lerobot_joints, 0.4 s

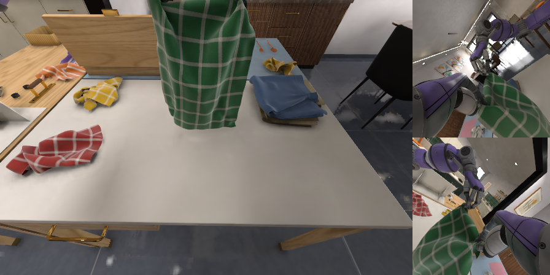R joints 122 41 -54 94 88 -67 -5, 589 -72 1193, 35 21 -91, 49 79 37, 0, tips 15 42 123, 22 53 126, 3 48 124, -12 47 121. L joints 116 37 -42 85 97 -76 -30, 588 88 1192, 33 -28 -90, -23 90 -37, 0, tips 13 -61 115, 22 -51 123, 3 -55 124, -13 -51 122. Torso joints 374. Base. Head 0 50. Camera 180 0 1249, 64 0 -77, 0 -100 0
{"right_j1.pos": 122.3, "right_j2.pos": 40.7, "right_j3.pos": -54.4, "right_j4.pos": 94.3, "right_j5.pos": 88.0, "right_j6.pos": -67.1, "right_j7.pos": -4.9, "right_grip.pos": 0, "right_thumb_x.pos": 15.3, "right_thumb_y.pos": 41.9, "right_thumb_z.pos": 123.1, "right_index_x.pos": 21.5, "right_index_y.pos": 52.6, "right_index_z.pos": 126.3, "right_middle_x.pos": 2.6, "right_middle_y.pos": 48.0, "right_middle_z.pos": 124.2, "right_ring_x.pos": -12.4, "right_ring_y.pos": 46.6, "right_ring_z.pos": 121.3, "left_j1.pos": 115.7, "left_j2.pos": 36.5, "left_j3.pos": -42.2, "left_j4.pos": 84.7, "left_j5.pos": 97.4, "left_j6.pos": -76.3, "left_j7.pos": -29.9, "left_grip.pos": 0, "left_thumb_x.pos": 13.2, "left_thumb_y.pos": -61.3, "left_thumb_z.pos": 114.8, "left_index_x.pos": 21.7, "left_index_y.pos": -51.2, "left_index_z.pos": 123.4, "left_middle_x.pos": 3.3, "left_middle_y.pos": -55.2, "left_middle_z.pos": 124.5, "left_ring_x.pos": -12.7, "left_ring_y.pos": -50.9, "left_ring_z.pos": 122.0, "t1.pos": 374.1, "forward.pos": 0.0, "left.pos": 0.0, "turn_left.pos": 0.0, "pan.pos": -0.1, "tilt.pos": 50.0}

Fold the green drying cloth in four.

{"right_j1.pos": 123.3, "right_j2.pos": 36.7, "right_j3.pos": -55.4, "right_j4.pos": 86.6, "right_j5.pos": 86.4, "right_j6.pos": -67.3, "right_j7.pos": -9.5, "right_grip.pos": 0, "right_thumb_x.pos": 20.1, "right_thumb_y.pos": 74.9, "right_thumb_z.pos": 104.8, "right_index_x.pos": 18.5, "right_index_y.pos": 26.2, "right_index_z.pos": 113.2, "right_middle_x.pos": 4.8, "right_middle_y.pos": 39.1, "right_middle_z.pos": 119.4, "right_ring_x.pos": -12.4, "right_ring_y.pos": 46.6, "right_ring_z.pos": 121.3, "left_j1.pos": 117.5, "left_j2.pos": 32.8, "left_j3.pos": -43.2, "left_j4.pos": 76.7, "left_j5.pos": 95.5, "left_j6.pos": -76.2, "left_j7.pos": -35.0, "left_grip.pos": 0, "left_thumb_x.pos": 19.5, "left_thumb_y.pos": -72.3, "left_thumb_z.pos": 107.4, "left_index_x.pos": 19.7, "left_index_y.pos": -36.1, "left_index_z.pos": 115.3, "left_middle_x.pos": 4.6, "left_middle_y.pos": -46.0, "left_middle_z.pos": 120.3, "left_ring_x.pos": -12.7, "left_ring_y.pos": -50.8, "left_ring_z.pos": 122.0, "t1.pos": 374.1, "forward.pos": 0.0, "left.pos": 0.0, "turn_left.pos": 0.0, "pan.pos": 0.0, "tilt.pos": 49.8}
